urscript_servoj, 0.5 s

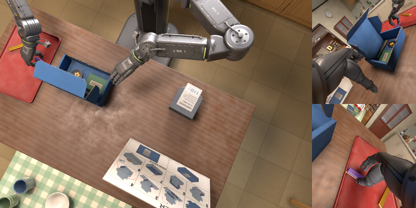R joints 97 65 -117 113 46 -59 82, 527 -312 44, 0 0 -100, 96 -28 0, 28, tips 13 19 105, 20 59 105, 5 59 105, -9 34 55, -18 33 50. L joints 110 63 -109 138 56 -48 57, 441 117 176, 17 -12 -98, -81 55 -21, 81, tips 13 11 103, 18 -88 104, 4 -89 105, -10 -90 102, -24 -87 86. Torso joints 657. Base. Camera 607 341 1047, -12 -5 -99, -41 91 1
servoj([1.7009, 1.1369, -2.0439, 1.9635, 0.7983, -1.0219, 1.4240]) # right
rq_move(167) # right
set_thumb([0.013, 0.019, 0.105]) # right
set_index([0.020, 0.059, 0.105]) # right
set_middle([0.005, 0.059, 0.105]) # right
set_ring([-0.009, 0.034, 0.055]) # right
set_little([-0.018, 0.033, 0.050]) # right
servoj([1.9223, 1.0988, -1.9060, 2.4138, 0.9704, -0.8425, 0.9922]) # left
rq_move(0) # left
set_thumb([0.013, 0.011, 0.103]) # left
set_index([0.018, -0.088, 0.104]) # left
set_middle([0.004, -0.089, 0.105]) # left
set_ring([-0.010, -0.090, 0.102]) # left
set_little([-0.024, -0.087, 0.086]) # left
set_torso([0.657])
set_base([0.000, 0.000, 0.0000])

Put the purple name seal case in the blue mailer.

servoj([1.6190, 1.0997, -2.0444, 1.9318, 0.7177, -1.0419, 1.5610]) # right
rq_move(168) # right
set_thumb([0.013, 0.010, 0.104]) # left
set_index([0.018, -0.090, 0.104]) # left
set_middle([0.004, -0.089, 0.106]) # left
set_base([0.000, 0.000, -0.0003])
